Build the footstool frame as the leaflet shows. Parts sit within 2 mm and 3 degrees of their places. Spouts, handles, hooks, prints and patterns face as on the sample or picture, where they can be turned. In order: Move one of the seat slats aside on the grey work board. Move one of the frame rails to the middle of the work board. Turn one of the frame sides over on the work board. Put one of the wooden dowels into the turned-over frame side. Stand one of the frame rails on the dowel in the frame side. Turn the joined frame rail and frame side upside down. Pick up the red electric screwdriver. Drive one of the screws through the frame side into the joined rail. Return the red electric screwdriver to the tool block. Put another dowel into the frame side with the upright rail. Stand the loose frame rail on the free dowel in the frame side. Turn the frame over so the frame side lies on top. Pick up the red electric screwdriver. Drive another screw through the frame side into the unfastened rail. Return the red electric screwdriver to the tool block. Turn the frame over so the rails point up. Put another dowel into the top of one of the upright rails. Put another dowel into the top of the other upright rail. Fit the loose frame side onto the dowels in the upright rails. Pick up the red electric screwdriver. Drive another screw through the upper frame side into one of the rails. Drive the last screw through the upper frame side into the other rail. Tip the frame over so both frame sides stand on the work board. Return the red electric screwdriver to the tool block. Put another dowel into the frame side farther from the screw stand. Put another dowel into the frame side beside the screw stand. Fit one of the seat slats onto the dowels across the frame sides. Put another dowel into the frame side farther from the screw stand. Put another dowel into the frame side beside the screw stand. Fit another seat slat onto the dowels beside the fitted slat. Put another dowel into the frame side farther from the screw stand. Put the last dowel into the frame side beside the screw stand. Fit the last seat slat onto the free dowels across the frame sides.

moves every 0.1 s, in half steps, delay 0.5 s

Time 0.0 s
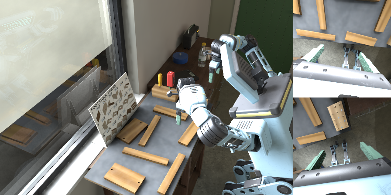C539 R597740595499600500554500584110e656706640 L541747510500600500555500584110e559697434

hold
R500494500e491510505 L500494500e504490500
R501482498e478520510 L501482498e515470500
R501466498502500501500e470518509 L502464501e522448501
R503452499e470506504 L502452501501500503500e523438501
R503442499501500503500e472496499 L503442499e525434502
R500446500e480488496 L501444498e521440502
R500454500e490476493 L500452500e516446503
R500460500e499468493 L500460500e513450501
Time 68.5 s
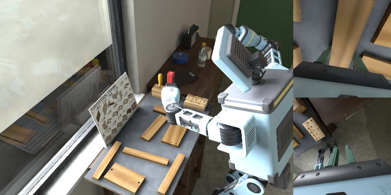C539 R621735637500600500566500575022e692711629 L529810589501600502456502410064e528741512

L524474500508444477500
L523472501506444476500e483504475
L523474501504444476500e484504476
L526474500505444474500e487508475
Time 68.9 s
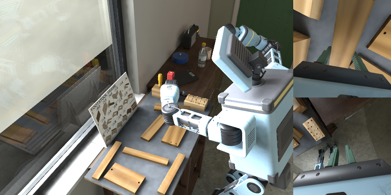C539 R621734636499600500566500575022e692711629 L532800589507599509482510402064e523738508

L526474500504446471500
L524474500500448470500
L524476500499448467500
L523474501499448467500
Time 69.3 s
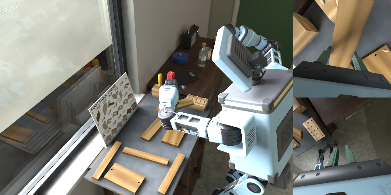C539 R621734636500600500566500575022e692711629 L537794589518596520526515405064e519740502

L523474501497448466500
L524474500496450463500
L524474500494452463500
L524474500493454460500e495514481
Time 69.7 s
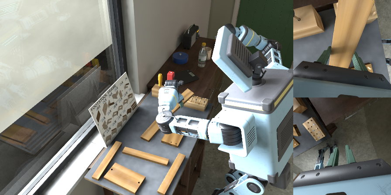C539 R621734636500600500566500575022e692710629 L543789589527591531565506424064e516743496

L524474500492454459500e495512482
L522474499490456458500
L524474500491458457500
L524474500489458456500
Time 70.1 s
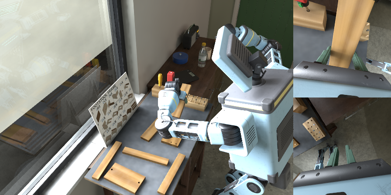C539 R621734637500600500566500575022e692710629 L548783589536584542588485454064e515747491

L524474500487460455500
L523474501488462453500
L522474499486464452500
L522474499484466452500
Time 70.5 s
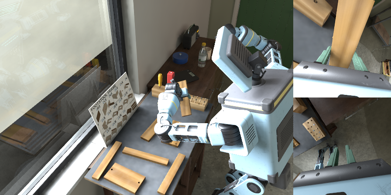C539 R621735637500600500566500575022e692711629 L553777589544574550589456487064e514750487

L524474500485468450500
L524474500483468449500e506518487
L522472499481470448500
L522472499481474448500
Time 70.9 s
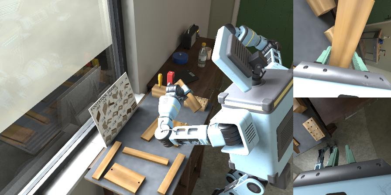C539 R621734637499600500566500575022e692711629 L558772589551563558568429517064e515755484

L522474499481476448500
L522474499480476446500
L525474498480478446500
L522474499479482447500
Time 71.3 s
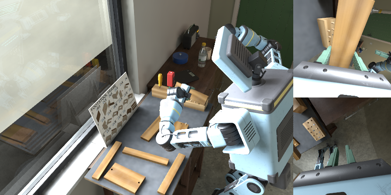C539 R621735637500600500566500575022e692711629 L563766589557550565530413540064e517760481

L520474498480486450500
L518478499482488455500
L514482497486490463500e507512494
L512484498488492468500e504508495
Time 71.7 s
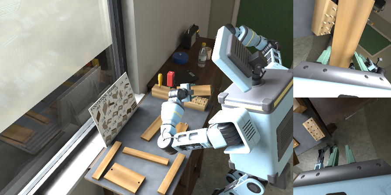C539 R621735637500600500566500575022e692711629 L568760589562536570487417555064e519765479

L512488498490494472500e508510497
L512488498490496472500
L510486498490496472500
L510486498489496471500
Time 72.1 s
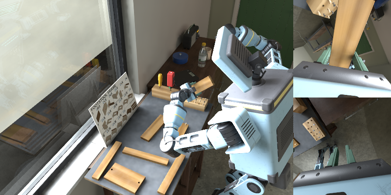C539 R621735637500600500566500575022e692711629 L572755589565523573452438562064e522769478

L512486498489498471500
L512484498490498474500
L512486498488498473500
L512486498489498471500
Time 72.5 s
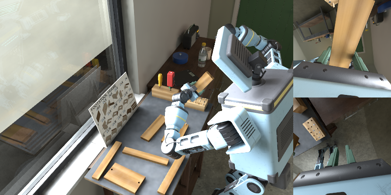C539 R621734637499600500566500575022e692711629 L574752588565515574437456564064e524771477

L512486498489500471500
L509488500490500474500
L504492500494500484500
hold
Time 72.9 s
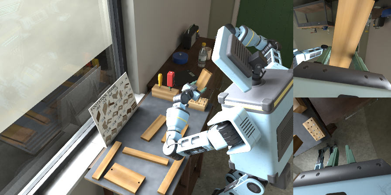C539 R621735637500600500566500575022e692711629 L576749588566507575428476565064e526774477

hold
hold
B500501505
B500507518
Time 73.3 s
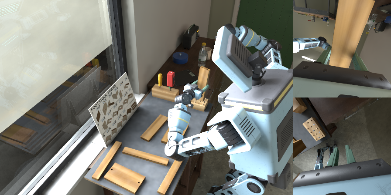C539 R621735637500600500566500575022e692711629 L579746588566499575425497566064e528776477

B499514536
L495500496 B499520551
B499524559
B499524559
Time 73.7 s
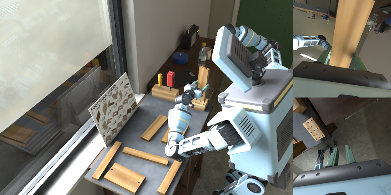C539 R621735637500600500566500575022e692711629 L579746587566498575425500566064e529777477

B498521553
B499515540
B499508521
hold
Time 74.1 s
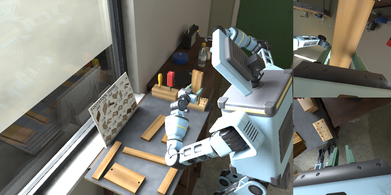C539 R600735629499600500556500583022e676711630 L564746575557499582418499557064e528777463

hold
hold
hold
hold
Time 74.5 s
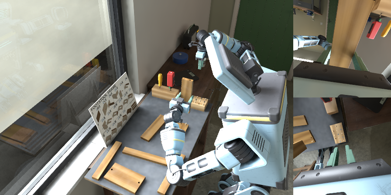C539 R577734616500600501544500590022e649711628 L549746557545498589411499545064e529777440

hold
hold
R498502499497500501518 L500502500
R490510487489500504500 L500512500
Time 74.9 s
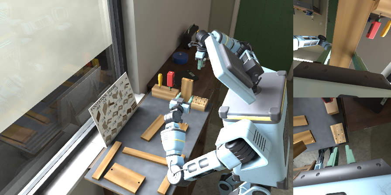C539 R577735616499600500544500590022e647711627 L549746558545499589411499545064e529777438

R481520474481500509500 L499526497
R478524471475500513500 L499552497
R476526470474500515500 L499574497
R470530463469500515500 L501584498
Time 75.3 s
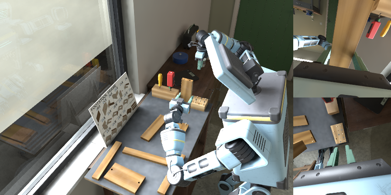C539 R577735616499600500544500590022e647711627 L549746558545498589411499545064e529777438

R464536454462500518500 L501580498499500497500
R458542447455500522500 L501562498
R455544443452500525500 L500538500
R454542441450500524500 L500518500
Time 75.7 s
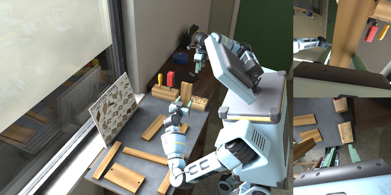C539 R573739611492599485543517589040e648713627 L549755557545499589410499545064e532780437

R454542441448500525500
R451544442448500525500
R452542444449500526500e490536498
R454542445450502524500
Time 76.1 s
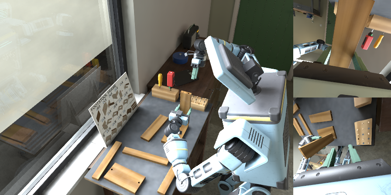C539 R565747601479588458538547579040e651718628 L549770557544499590410501544064e540787435

R453540447452502525500
R453542447452500525500
R456538450453500523500e465588480
R463538455458500521500e467600470
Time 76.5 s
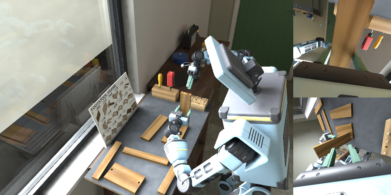C539 R554756588465561429526579555040e651725627 L549770557544498590410501544064e541787435

R470534463467502516500e475594463 L500506500499500502500
R479524473477502512500e481568468
R486516483489500506500e489540480
R493510491
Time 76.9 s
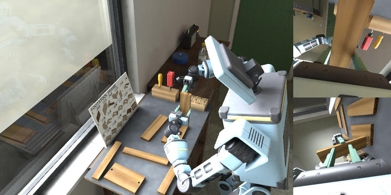C539 R545765576457525413510597523040e645737626 L549770557544498590410501544064e541787435

hold
hold
hold
hold
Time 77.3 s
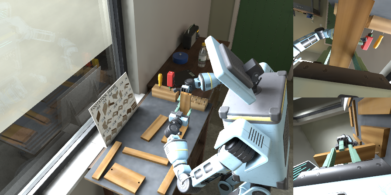C539 R539772569455500411500600501040e640756619 L549770557544498590410500544064e541787435

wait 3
L498504506497496501500
L498502510497494503500
L499506508
L498512504
L497520501
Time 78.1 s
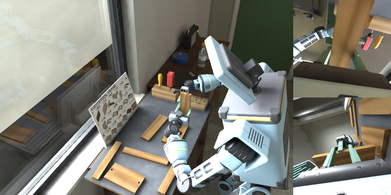C539 R538772568456500410500600500040e639758618 L549770557544498590410500544064e541787435

L499528502
L501534503
L501542503
L501550503
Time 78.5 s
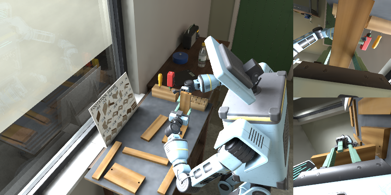C539 R538772568456500410500600500040e639758618 L549770558542499591409500542064e540787435

L499558502
L499564502
L499570502
L500564500
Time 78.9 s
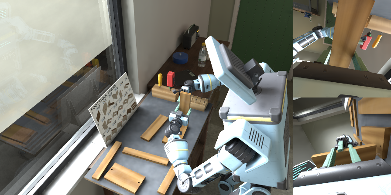C539 R539772568456500410500600500040e639758618 L548770558542497591409500542064e542788435

hold
hold
L498558499
L498560499
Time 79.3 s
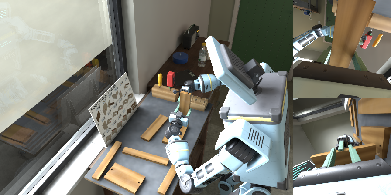C539 R539773568456500410500600500040e639758618 L548771558542493591409500542064e545789436

L498562499
hold
L500560500
hold
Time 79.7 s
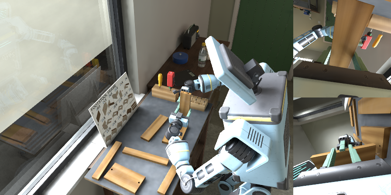C539 R539773568456500410500600500040e639758618 L549772558542493591409500542064e545790436

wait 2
L498560499
L498562499
hold
L498560499
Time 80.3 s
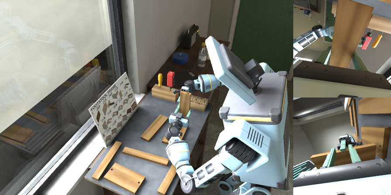C539 R539772568456500410500600500040e639758618 L548773558542493591409500542064e546790436

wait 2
L498560499
L498562499
L499564497
hold
L498562499
